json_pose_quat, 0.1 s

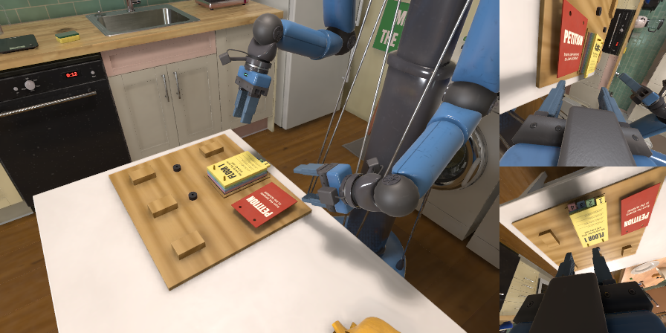R 366 -182 175, 39 4 -92, 11 99 9, 37. L 356 68 105, 12 -89 -44, 6 -44 90, 65. Base. Camera 789 473 612, -44 -65 -62, -82 57 -1
{"right": {"position": [0.366, -0.182, 0.175], "rotation": [0.196, 0.063, 0.978, 0.034], "gripper": 0.037}, "left": {"position": [0.356, 0.068, 0.105], "rotation": [0.526, 0.848, 0.056, 0.036], "gripper": 0.065}, "base": [0.000, 0.000, 0.000]}

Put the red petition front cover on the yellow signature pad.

{"left": {"position": [0.354, 0.073, 0.087], "rotation": [0.586, 0.785, 0.159, 0.122]}}
